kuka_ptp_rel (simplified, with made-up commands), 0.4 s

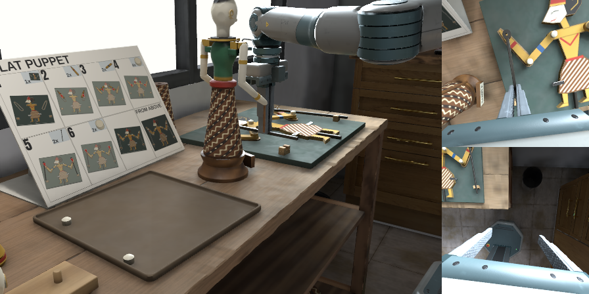R joints 107 33 -79 129 -67 97 -82, 416 -112 286, 0 0 -100, 0 -100 0, 128. L joints 70 66 -69 91 82 -92 24, 585 516 70, -1 0 -100, 2 -100 0, 7. Torso joints 617. Base. Camera -15 1406 365, 61 -73 -31, -77 -64 0

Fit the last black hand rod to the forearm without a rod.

L: PTP_REL {A1 -0.08, A2 0.00, A3 -0.04, A4 0.08, A5 -0.18, A6 0.16, A7 0.05}
L: GRIP(0.0)
